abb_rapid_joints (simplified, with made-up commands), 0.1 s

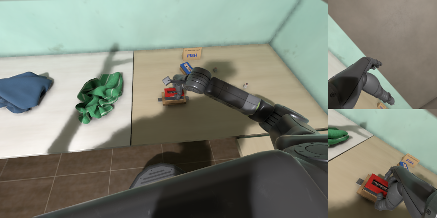R joints 34 44 -47 118 26 -77 65, 458 -174 859, 3 17 -98, 99 -13 0, 27, tips 17 19 107, 16 76 108, 6 44 63, -10 42 56, -22 42 51. L joints 14 47 30 135 77 -52 89, 398 269 1281, 40 -91 8, -91 -40 -11, 96, tips 15 12 123, 21 -106 124, 4 -106 125, -13 -107 122, -28 -104 102. Torso joints 310. Base. Head -14 57. Camera 72 -17 1385, 50 -13 -86, -25 -97 1
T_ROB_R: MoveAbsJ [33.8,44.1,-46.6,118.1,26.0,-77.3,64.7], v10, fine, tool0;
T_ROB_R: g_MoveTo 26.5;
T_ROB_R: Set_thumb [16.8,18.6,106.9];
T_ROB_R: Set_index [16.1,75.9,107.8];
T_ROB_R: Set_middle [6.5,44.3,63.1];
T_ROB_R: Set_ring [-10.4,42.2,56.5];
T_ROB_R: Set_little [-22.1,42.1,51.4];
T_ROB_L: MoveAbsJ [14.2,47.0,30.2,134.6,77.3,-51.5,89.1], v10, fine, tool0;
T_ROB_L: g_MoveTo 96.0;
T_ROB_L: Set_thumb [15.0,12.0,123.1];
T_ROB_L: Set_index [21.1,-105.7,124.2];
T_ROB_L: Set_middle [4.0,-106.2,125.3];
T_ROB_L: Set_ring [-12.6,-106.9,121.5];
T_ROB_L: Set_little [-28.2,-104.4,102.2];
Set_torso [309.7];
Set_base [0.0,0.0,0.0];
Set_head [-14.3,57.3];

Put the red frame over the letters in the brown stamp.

T_ROB_R: MoveAbsJ [33.7,44.1,-46.9,117.7,25.7,-76.7,64.6], v40, fine, tool0;
T_ROB_R: g_MoveTo 11.7;
T_ROB_R: Set_thumb [16.8,25.8,104.8];
T_ROB_R: Set_index [17.1,66.9,104.8];
T_ROB_R: Set_middle [6.5,44.3,63.0];
T_ROB_R: Set_ring [-10.6,42.4,56.2];
T_ROB_R: Set_little [-21.7,41.9,51.8];
Set_head [-14.5,57.3];
